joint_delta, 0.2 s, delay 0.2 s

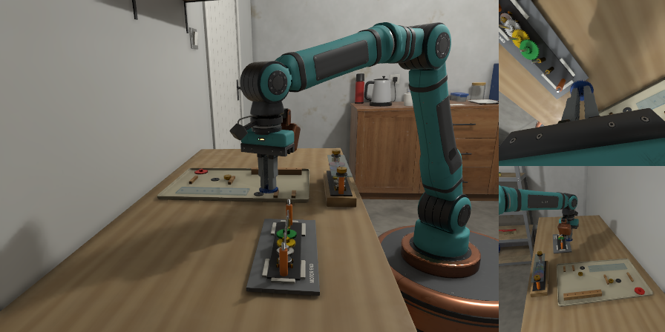R joints -25 17 85 0 79 155, 750 325 905, 0 -1 -100, 78 -63 0, 10. Camera 871 1058 1160, -10 -96 -27, -99 12 -5

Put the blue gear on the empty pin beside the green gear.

R431531465504503567490
